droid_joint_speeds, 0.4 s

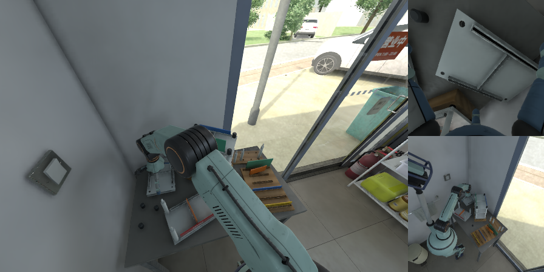R joints -27 51 69 -4 54 34, 547 283 77, 0 0 -100, 100 -10 0, 142, tips 0 -108 127, 95 55 129, -95 55 129. Torso joints 286. Base. Camera 52 183 747, 72 -24 -65, -31 -95 0

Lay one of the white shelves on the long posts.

[0.00, 0.13, 0.00, -0.01, -0.13, -0.02, 0.00, 0.000, 0.010, 0.009, -0.007, -0.004, 0.005, 0.010, -0.004, 0.008, 0.000, 0.000, 0.000, 0.000]
